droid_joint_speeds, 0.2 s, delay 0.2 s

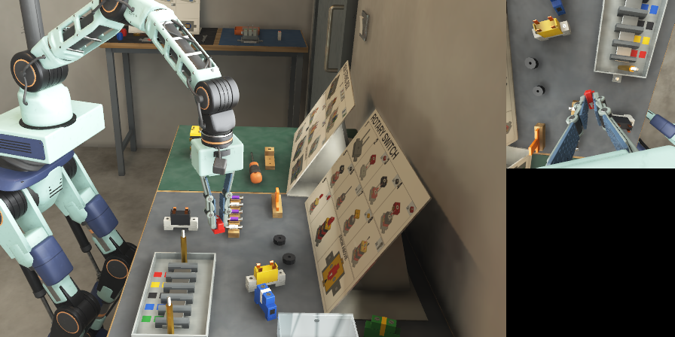R joints 6 53 -26 69 23 64 17, 612 -217 76, 0 0 -100, -77 -64 0, 13. Torso joints 367. Base. Camera 956 -1118 681, -25 86 -45, 96 30 2

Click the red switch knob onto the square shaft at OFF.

[-0.32, -0.49, 0.04, 0.54, -0.20, -0.07, -0.18, 1.00, 0.000, 0.000, 0.000, 0.00]
